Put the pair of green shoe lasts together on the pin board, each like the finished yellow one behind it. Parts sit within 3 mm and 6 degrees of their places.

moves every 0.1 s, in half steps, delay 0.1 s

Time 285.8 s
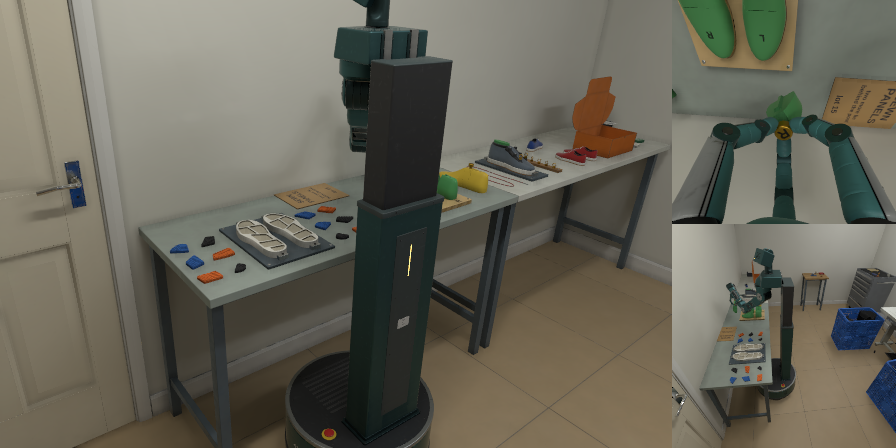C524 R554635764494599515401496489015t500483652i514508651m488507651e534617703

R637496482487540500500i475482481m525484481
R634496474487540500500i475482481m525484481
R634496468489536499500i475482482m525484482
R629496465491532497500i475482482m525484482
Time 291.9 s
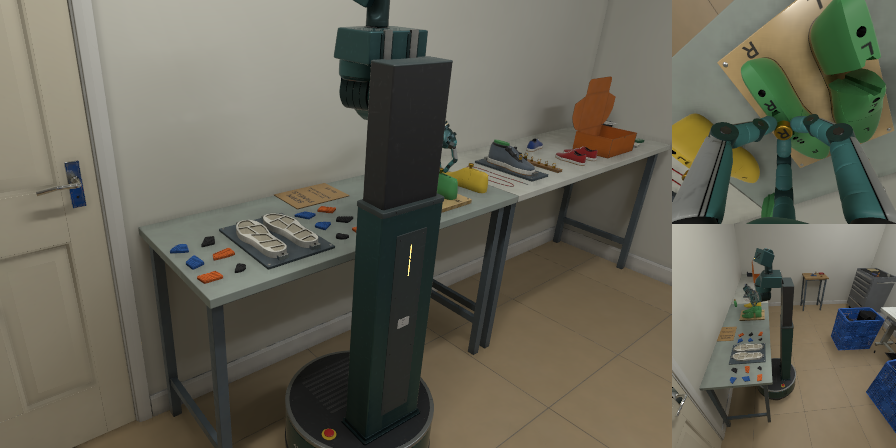C524 R611661750501600500408501540020t500481652i516509652m485509652e561606700

Rt500491500i508505500m490506500
Rt500486501i512507501m486508501
Rt500490501m489506501
hold
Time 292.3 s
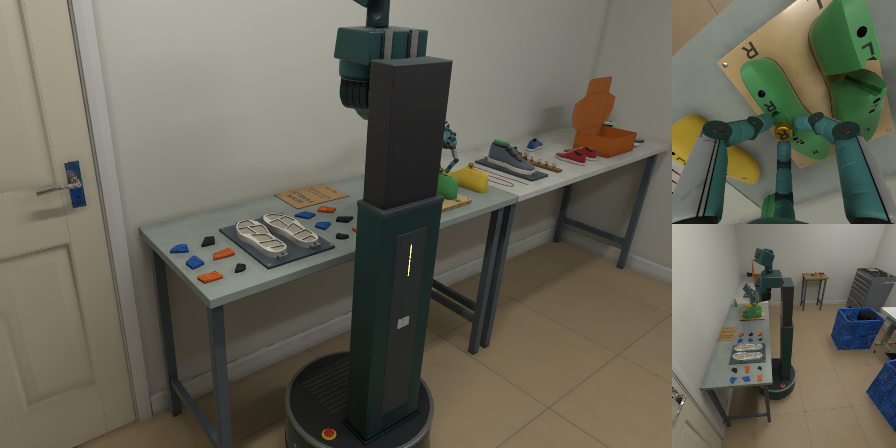C524 R611661750501600500408501540041t500470652i524514652m475514652e561606700

Rt500499500
hold
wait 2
R498488501502500499500
R498468501505500496500
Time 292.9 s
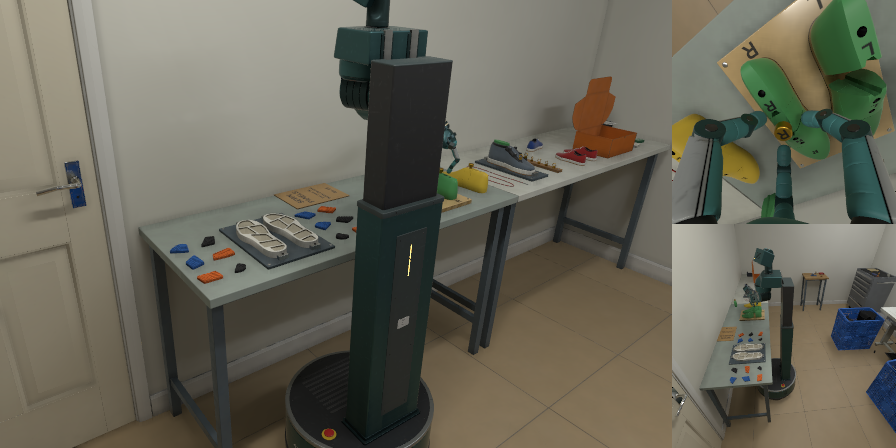C524 R611661750501600500408501540048t500468652i528516652m472516653e560606700

R494462500512500490500
R489474497520498483500
R484486494530498476500
R479490494539496471500
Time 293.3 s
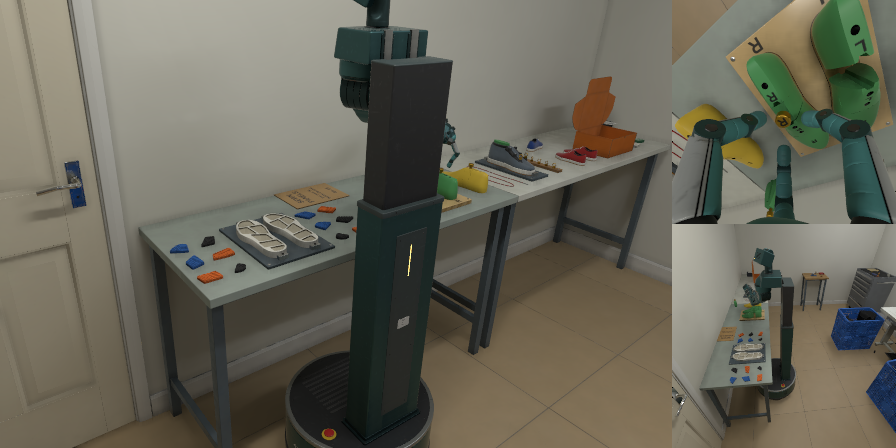C524 R609655750510599511408504540048t500468652i528516652m472516653e555619694

R471492494546496465500
R465492494553494461500
R446494493555490460500
R423494494554486463500
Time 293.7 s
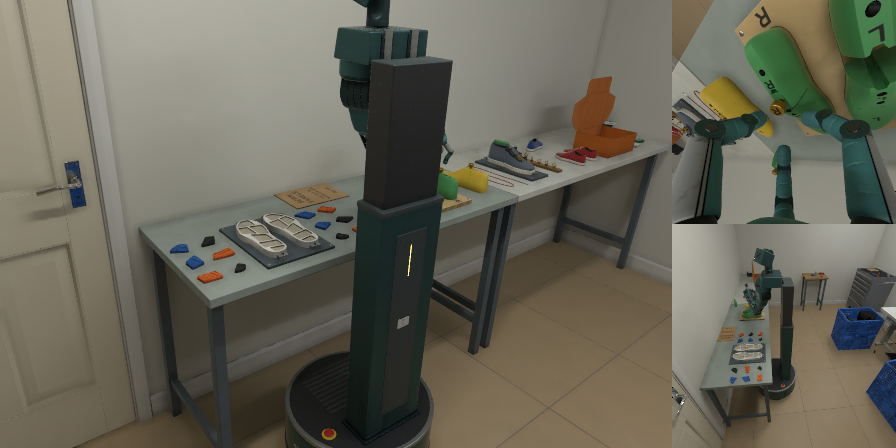C524 R602652750535580549409515539048t500468652i528516652m472516653e541639676

R396494496542480473500
R374490497521476487500
R370490498504474499500
R379492501494474506500
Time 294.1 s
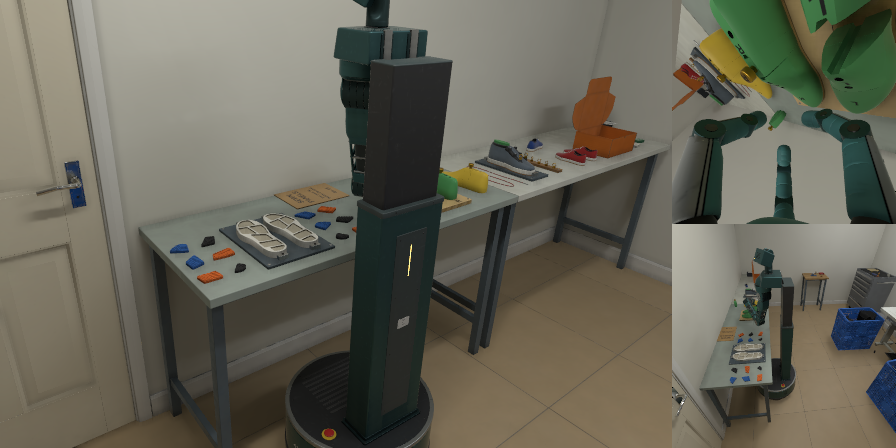C524 R581650749536565567407520530048t500468652i528516652m472516653e528649659

R396494500494478506500
R412496499502482501500
R441498499508488498500
R473500500
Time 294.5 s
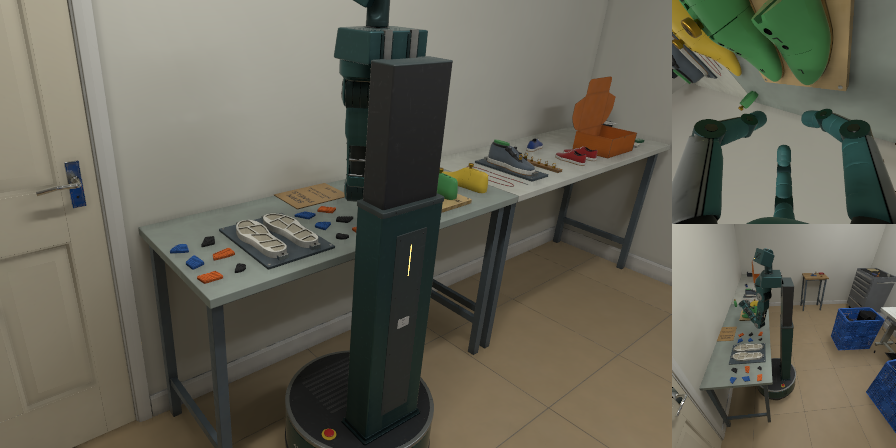C524 R560649749525566571403519516048t500468652i528516652m472516653e523650655

R494500500502498501500
hold
R502500501
B500500498
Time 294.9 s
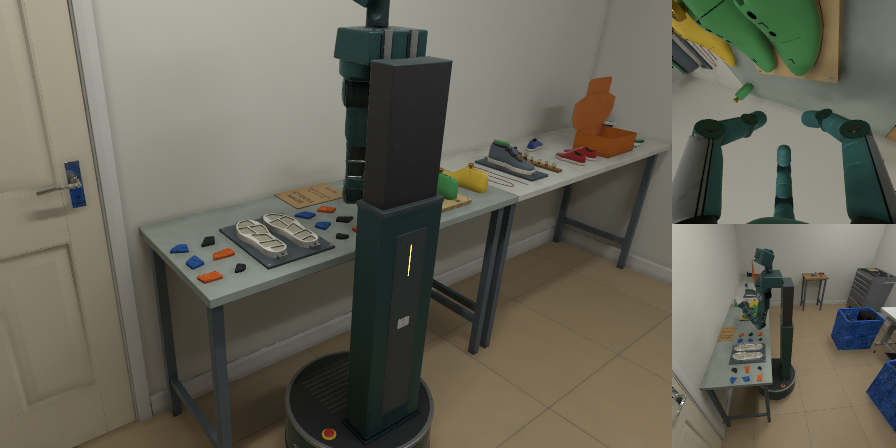C524 R558649749523564573403518515048t500468652i528516652m472516653e523650654

B498500493
B496500486
B494500478
B492500470
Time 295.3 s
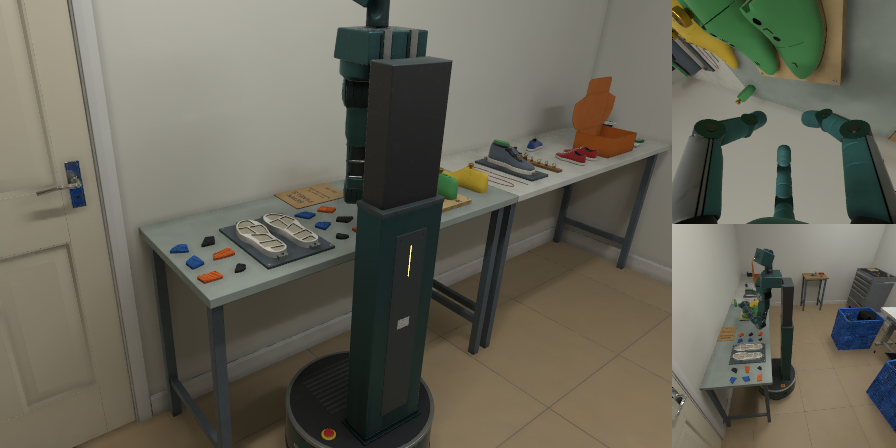C524 R562648747525564572403518518048t500468652i528516652m472516653e525650653

R502500499 B490500462
B489500456
B487501449
R502500499 B485501443
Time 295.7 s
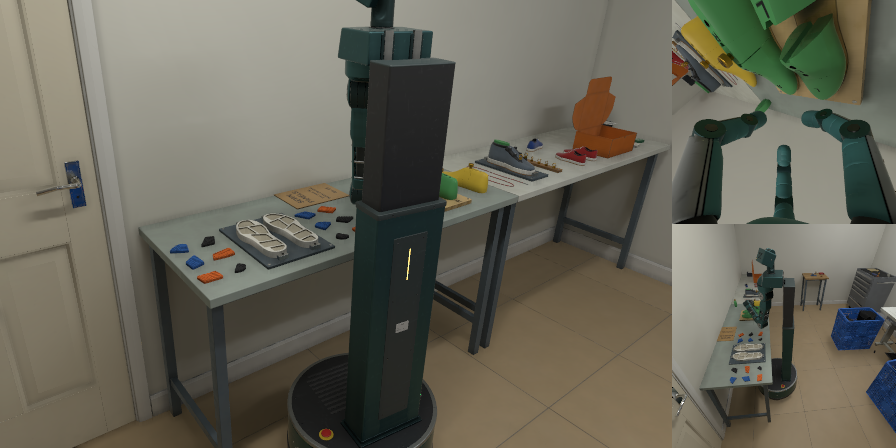C524 R579648740533564569406518528048t500468652i528516652m472516653e532650650

B483501438
B482501434
B481501428
R499498498 B480501424
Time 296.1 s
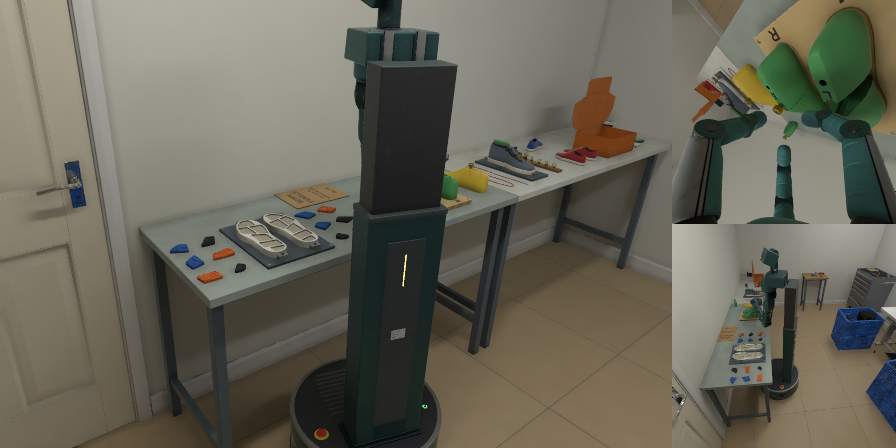C524 R608649720547564560414518548048t500468652i528516652m472516653e542650643

B479502421
B478502418
B478502416
B477502415
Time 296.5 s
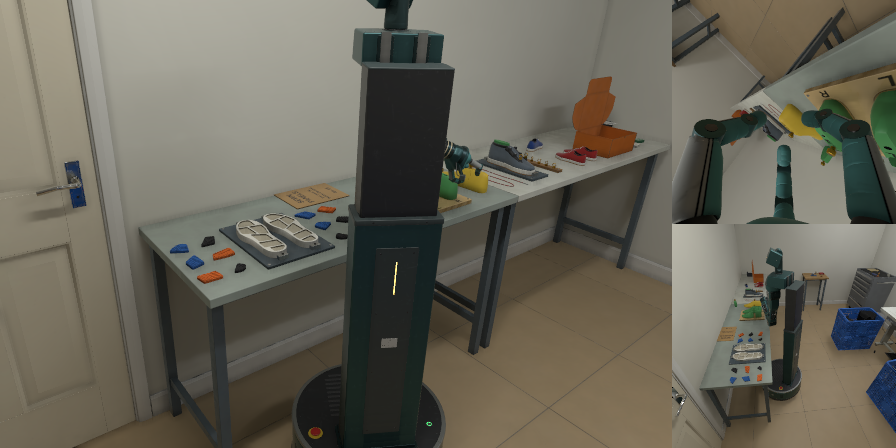C524 R632648696559564549426518565048t500468652i528516652m472516653e553650633

B477502414
B477502414
B478502414
R500500500 B478502416
